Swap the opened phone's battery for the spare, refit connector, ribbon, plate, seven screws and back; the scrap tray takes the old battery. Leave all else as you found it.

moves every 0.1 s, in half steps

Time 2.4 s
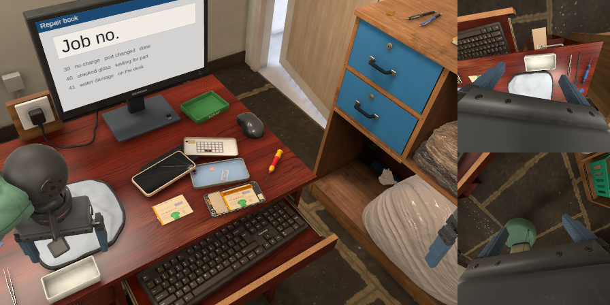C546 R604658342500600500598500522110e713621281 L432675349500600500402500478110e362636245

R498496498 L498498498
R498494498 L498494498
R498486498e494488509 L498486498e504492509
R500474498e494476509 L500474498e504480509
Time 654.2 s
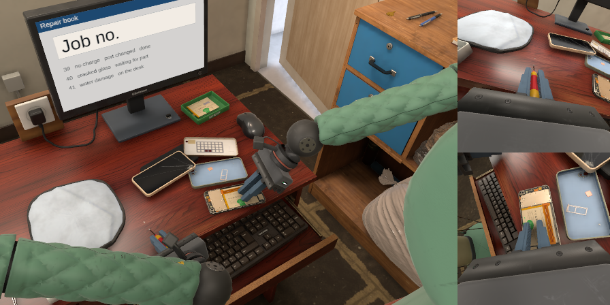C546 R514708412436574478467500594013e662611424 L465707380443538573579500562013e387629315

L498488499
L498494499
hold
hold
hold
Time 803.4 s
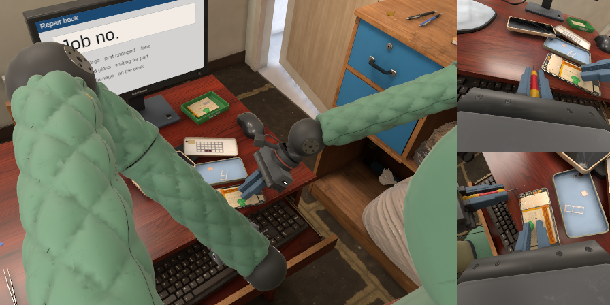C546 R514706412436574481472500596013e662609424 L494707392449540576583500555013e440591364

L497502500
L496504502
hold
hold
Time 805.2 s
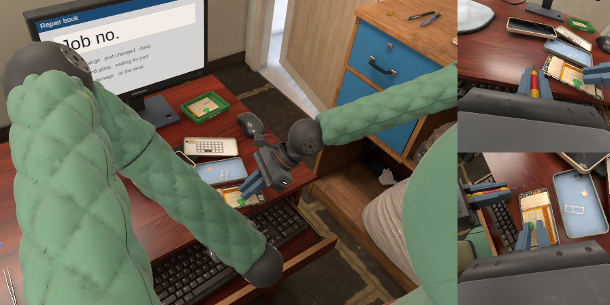C546 R514706412436574481472500596013e662609424 L493707394449540576583500555013e439591364

L501498496
hold
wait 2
L498496499
L499496502
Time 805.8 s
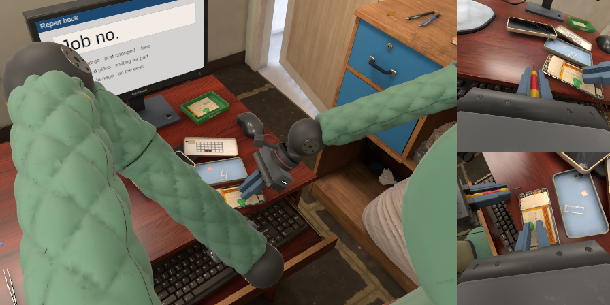C546 R514706412436574481472500596013e662609424 L493708394449540576583500555013e439591364

hold
L498498499
L498498499
L497498500
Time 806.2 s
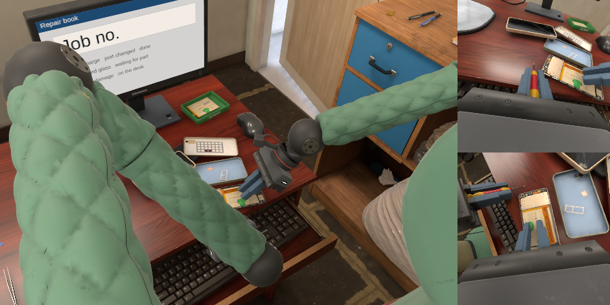C546 R514706412436574481472500596013e662609424 L493708394449540576583500555013e439591364

hold
L498498499
hold
hold
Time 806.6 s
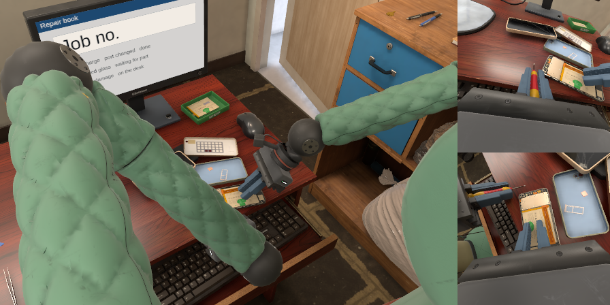C546 R514706412436574481472500596013e662609424 L493708395449540576583500555013e439591364

hold
hold
hold
L498490499
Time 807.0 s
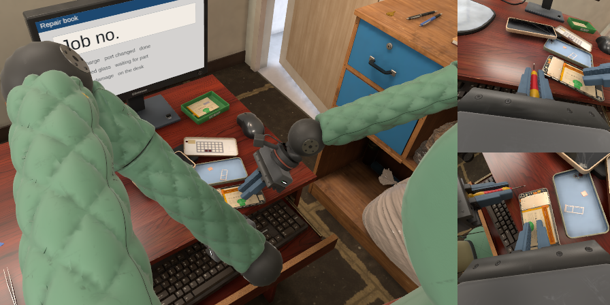C546 R514706412436574481472500596013e662609424 L493708395449540576583500555013e439591364

L498484499
hold
L500494497
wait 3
L499486502486498483500
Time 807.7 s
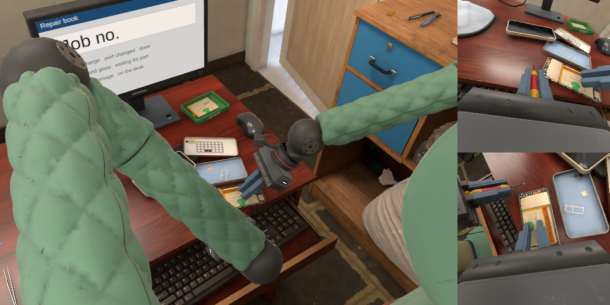C546 R514706412436574481472500596013e662609424 L492706395449540576583500555013e438589363

L499472504468494464500
L492464509452484445500
L494468510443478435500
L494468516441470431500e386468412
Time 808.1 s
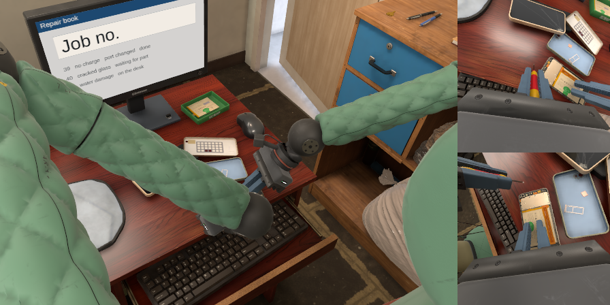C546 R514705412436574481472500596013e662609424 L492701396459570558577493563013e416579349

L497472519446462435500e399516421
L499476520450452438500e410566430
L498484517453434444500
L501486517460416452500
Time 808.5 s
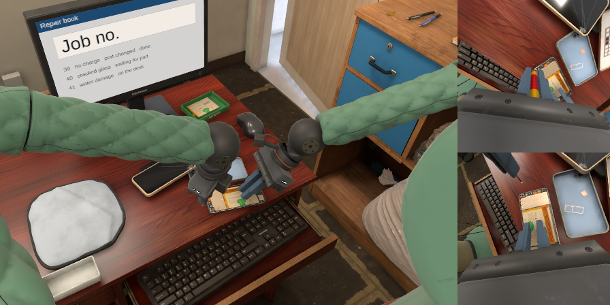C546 R514705412436574481472500596013e662608424 L491696401491599512543493590013e399586335

L509488511478402470500e489548491
Re492508503 L512490505494394489500e502524504
L516492500498394499500e508518509
L513492500500394500500e509514511
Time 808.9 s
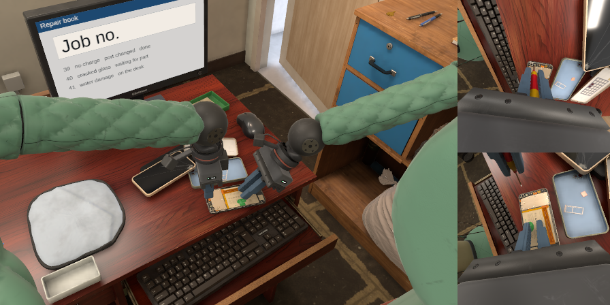C546 R514705412435574481472500596013e663609424 L493694403502600501469500595013e397592334

L513500498500394500500e509520511
L511496502500390500500e509520511
R500502497 L511498502500390500500e509522511
R500506497 L511502499500390500500e512522513
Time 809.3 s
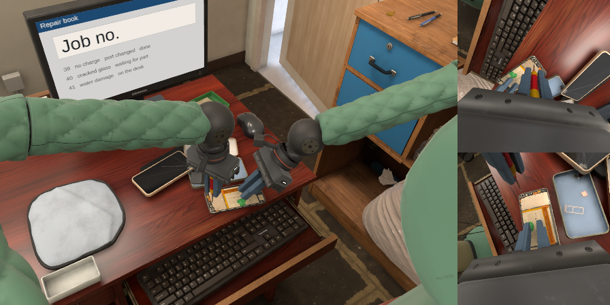C546 R514706412436574481472500596013e662609424 L496695404501600502411500545013e398595335

R500506497 L511500499500390500500e512520513
R498504496e490508505 L511500499500388500500e511522512
R500508494e486504507 L510502498500390500500e511528509
R500510494 L510504498502388501500e512532510
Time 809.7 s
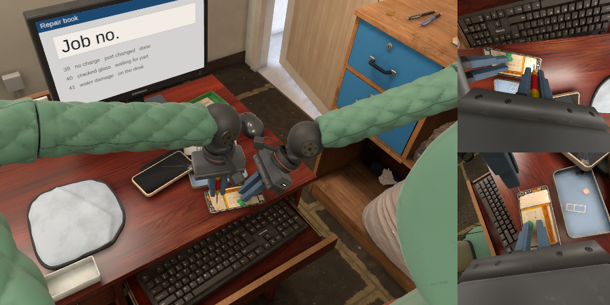C546 R514707412435574481472500596013e662610424 L498695404500600502403500476013e400598337

R501510496 L505508497502390501500e511530509
L504510498500388500500e506530505
L501508498501404498500e503528503
L501504498501428498500
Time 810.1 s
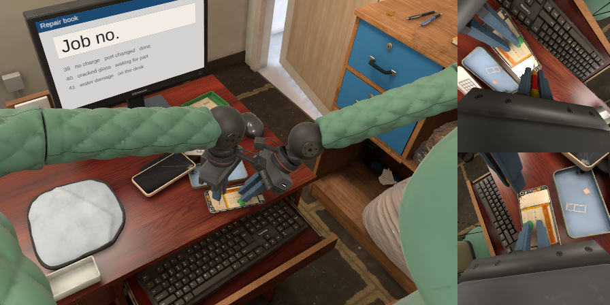C546 R514708412435574481472500596013e662610424 L499697404498600501450500413013e401603337

L500504497500458500500
L500498497500482500500
L500498497
hold
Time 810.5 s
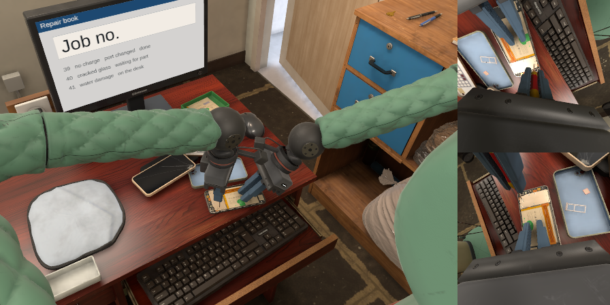C546 R514708412435573481472500596013e662611424 L500698404498600501475500403013e400605337

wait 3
R501512496
hold
R501516496
R501518496
R501520496
R501522496
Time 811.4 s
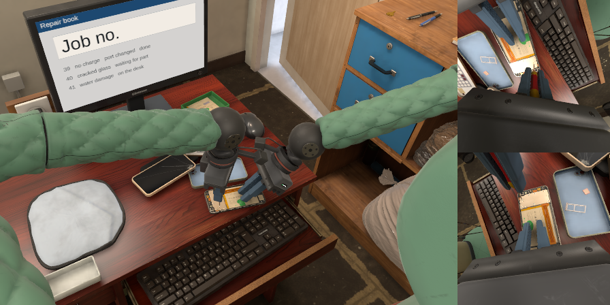C546 R514708412434573481472500596013e662611424 L499698404498600501474500403013e400605337

hold
hold
hold
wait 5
L501498498
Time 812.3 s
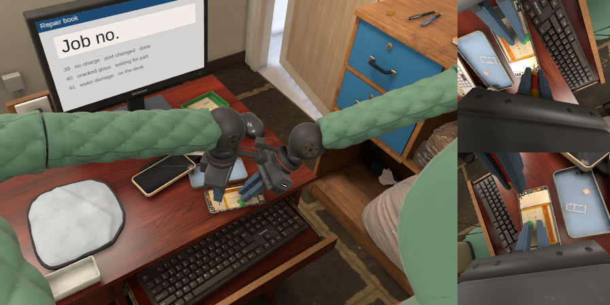C546 R514708412434573481472500596013e662611424 L499698404498600501474500403013e400605337

L500500500
L500502500
hold
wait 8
L500500497
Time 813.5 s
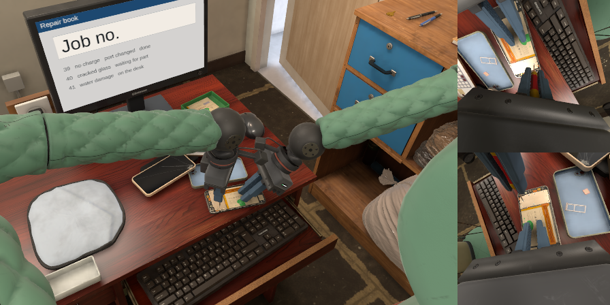C546 R514708412434573481472500596013e662611424 L500699404498600501474500403013e401605337

hold
hold
hold
hold
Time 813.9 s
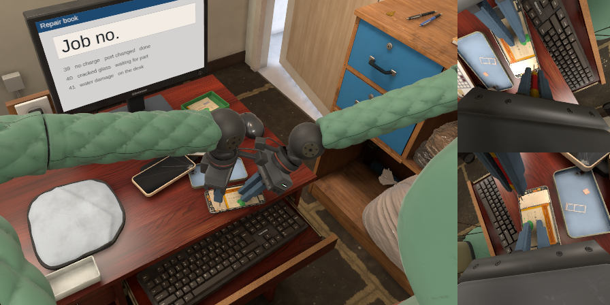C546 R514708412434573481472500596013e662611424 L500699404498600501474500403013e401605337

hold
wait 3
L498498499
hold
hold
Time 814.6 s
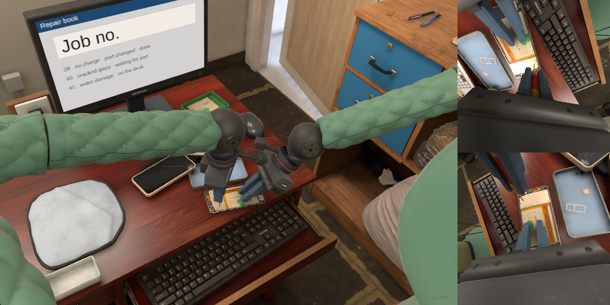C546 R514708412434573481472500596013e662611424 L500699404498600501474500403013e401605337

hold
hold
hold
hold
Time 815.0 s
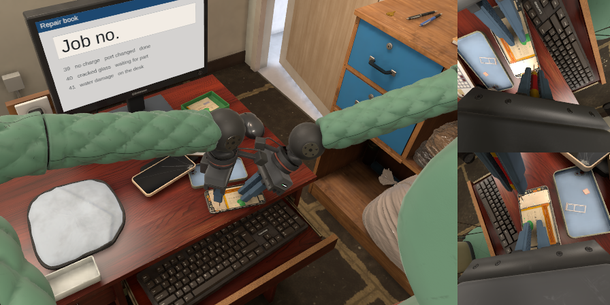C546 R514708412434573481472500596013e662611424 L500699404498600501474500403013e401605337

hold
hold
hold
hold
hold
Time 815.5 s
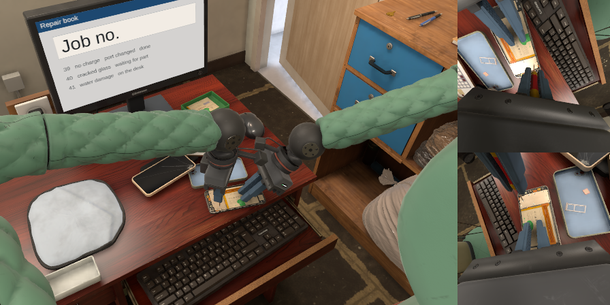C546 R514708412434573481472500596013e662611424 L500699404498600501474500403013e401605337

hold
hold
hold
hold
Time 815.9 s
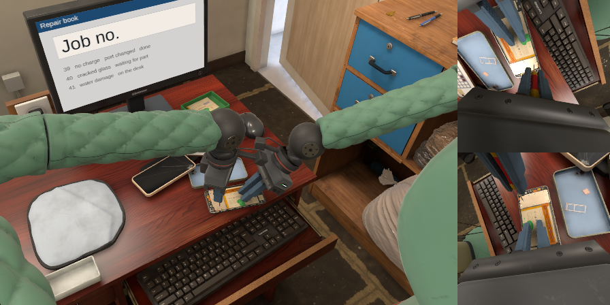C546 R514708412434573481472500596013e662611424 L500699404498600501474500403013e401605337

hold
hold
hold
hold
L500500497
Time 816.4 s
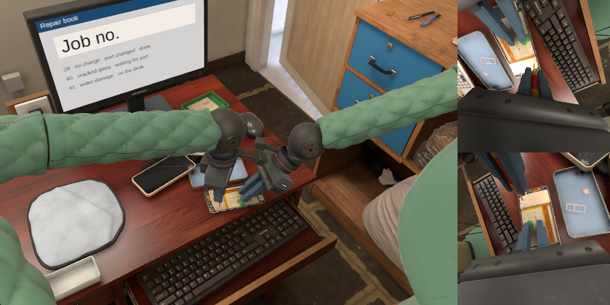C546 R514708412434573481472500596013e662611424 L500699404498600501474500403013e401605337

hold
L500500497
hold
hold
L498494499
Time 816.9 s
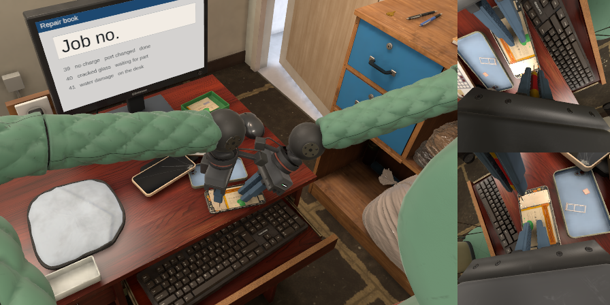C546 R514708412434573481472500596013e662611424 L500700404498600501474500403013e401606337

L498492499
L500490497
L500490497
hold
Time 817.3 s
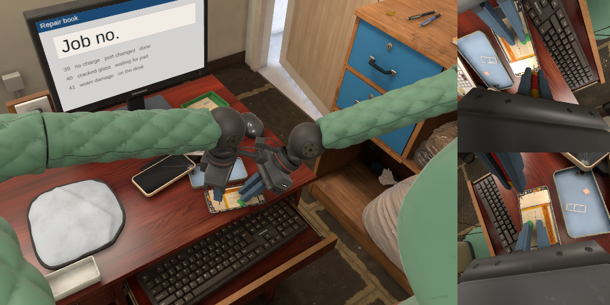C546 R514708412434573481472500596013e662611424 L500698404498600501474500403013e400605337

hold
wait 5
R500520494 L501500498
R500518494 L501502498
R500516494
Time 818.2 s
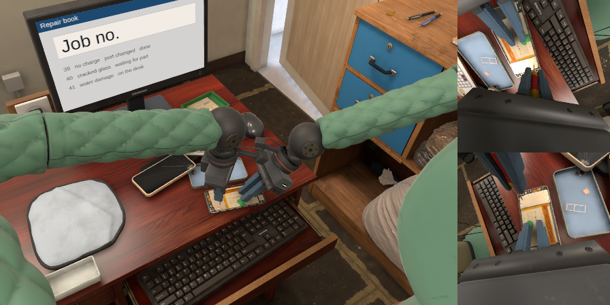C546 R514708412434573481472500596013e662611424 L500699404498600501474500403013e401605337

R501514496 L498500499
R501512496
hold
R500510494 L500496497
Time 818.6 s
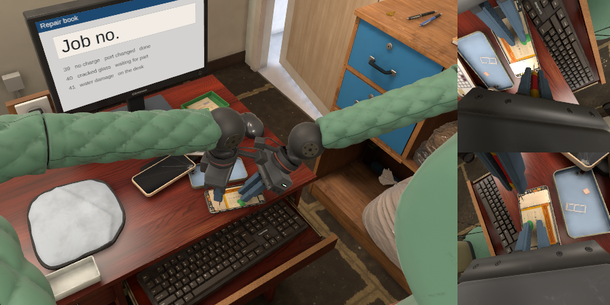C546 R514708412435573481472500596013e662611424 L500699404498600501474500403013e401605337

hold
hold
hold
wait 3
L500502497
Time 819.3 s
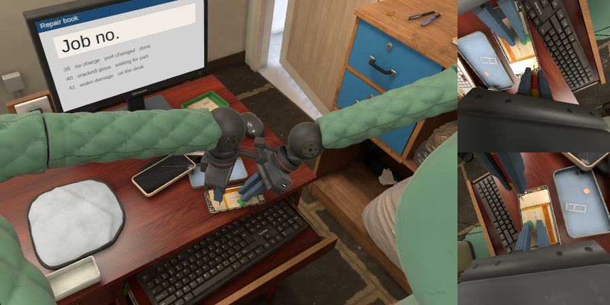C546 R514708412435574481472500596013e662611424 L500699404498600501474500403013e401605337

L500504497
L498504499
hold
L500500497
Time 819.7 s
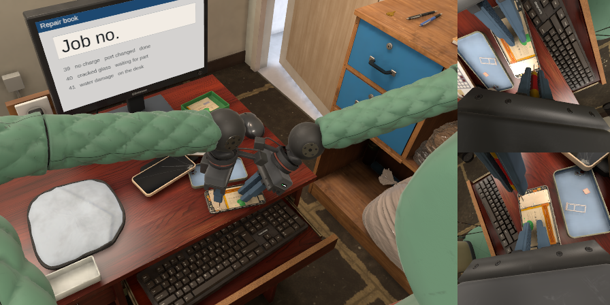C546 R514708412435574481472500596013e662611424 L500700404498600501474500403013e401606337

L500500497
L500500497499500502500
hold
hold
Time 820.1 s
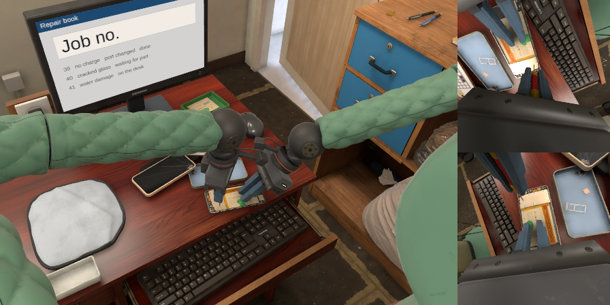C546 R514708412435574481472500596013e662611424 L500700404498600500474499403013e401606338

hold
hold
L498498499501500498500
L498496499
hold
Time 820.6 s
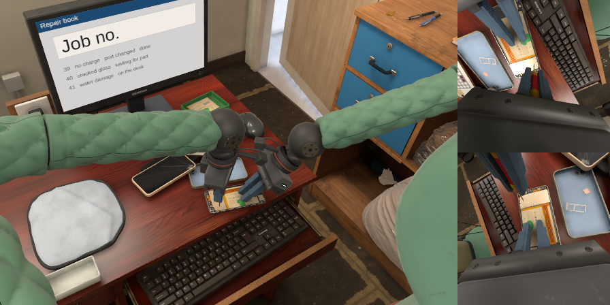C546 R514708412435574481472500596013e662611424 L500700404498600500474500403013e401606337

hold
L500498497
L500500497
hold
L500500497
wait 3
L500502500500544500500e511498509
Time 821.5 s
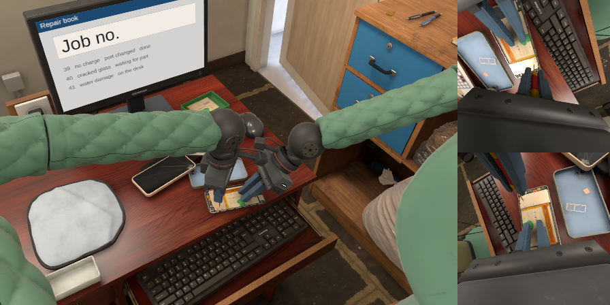C546 R514708412435574481472500596013e662611424 L500700404498600500472500404013e401606337

L500504500500590500500
L500506500500612500500e506484508
L500506497500612500500
L500506497502612501500e509494508
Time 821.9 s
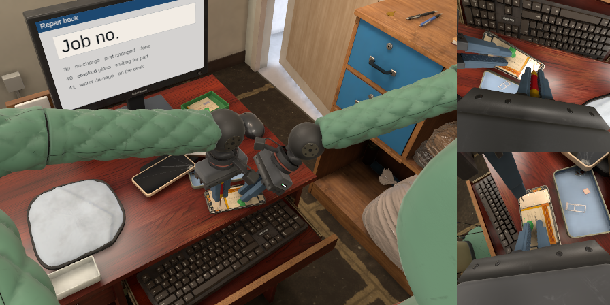C546 R514708412435574482472500596013e662611424 L500700404499600501417500444013e401602338

L498506499502614501500
L498506499500614500500e506490508
L498506499500612500500
L498506499502614501500e508492509
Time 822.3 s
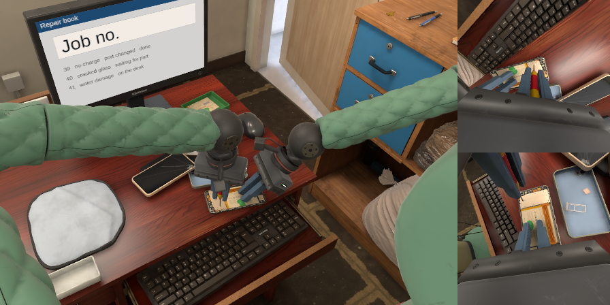C546 R514708412435574482472500596013e662612424 L500700404501600501405501533013e402599338

L498506499502612501500
L498506499502614501500e508496509
L498506499503614500500
L498506499503614500500e509496508
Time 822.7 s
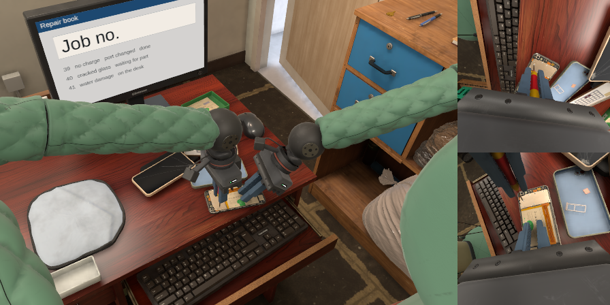C546 R514708412435574482472500596013e662611424 L500700404502600500459501591013e402596339

L500506497503614500500
L500506497502616501500e512498510
Re486502507 L500506497502616501500
L500506497501614498500
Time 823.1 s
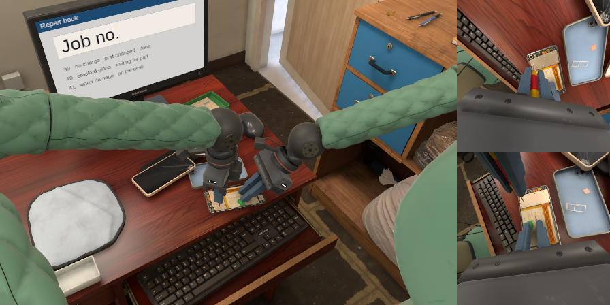C546 R514708412435574481472500596013e662611424 L500700404501600499541501591013e404593340

L498506499501614498500
L498504496501610498500e509504508
L497504497501614498500
L498504499500614500500
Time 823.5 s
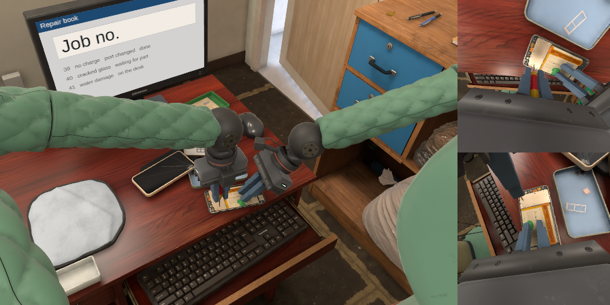C546 R514708412435574482472500596013e662611424 L500700404501600498594500533013e404592341

L498504499500614500500e512504510
L498504499500608500500
L498504499501572498500
hold
